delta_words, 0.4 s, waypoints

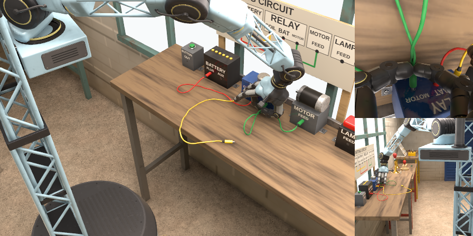R 240 1081 1250, -25 92 29, -71 -38 60, 0, tips 0 -13 158, 30 95 176, 0 8 161, -30 95 176. Base. Camera 1114, -5 66 75, 100 7 0

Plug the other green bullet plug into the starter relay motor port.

R right 5 up 8 away 11 tipaway 0t500510494i500500500m500483489r500499501 B500500499
